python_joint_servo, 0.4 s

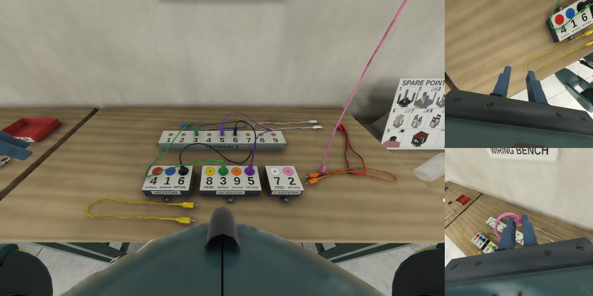R joints 134 67 -83 88 119 -75 -5, 466 -300 508, 68 58 -46, 64 -77 -1, 14. L joints 129 100 -97 118 106 -102 -18, 322 419 211, 25 -22 -94, -66 -75 0, 30. Torso joints 353. Base. Head 0 46. Camera 110 0 432, 70 0 -72, 0 -100 0
right.servo_j([2.344, 1.170, -1.443, 1.536, 2.083, -1.311, -0.094])
right.gripper.move(0.014)
left.servo_j([2.252, 1.751, -1.701, 2.061, 1.854, -1.784, -0.317])
left.gripper.move(0.030)
torso.move(0.353)
base.move(0.000, 0.000, 0.000)
head.move(0.000, 0.798)

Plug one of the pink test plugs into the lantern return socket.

right.servo_j([2.319, 1.070, -1.489, 1.346, 2.100, -1.288, -0.216])
right.gripper.move(0.000)
left.servo_j([2.253, 1.749, -1.700, 2.060, 1.856, -1.786, -0.316])
torso.move(0.352)
head.move(0.002, 0.797)
